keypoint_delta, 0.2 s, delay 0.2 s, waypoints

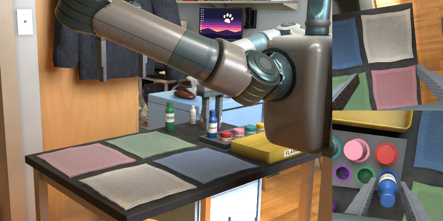R 178 441 1700, 0 100 0, -78 0 -62, 52. L -125 200 1345, 0 100 0, -77 0 -64, 128. Base. Camera 1274, 0 22 98, 100 -1 0

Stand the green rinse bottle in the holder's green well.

R468477538505499505493500497 L500500500499500500499501500 B500500500
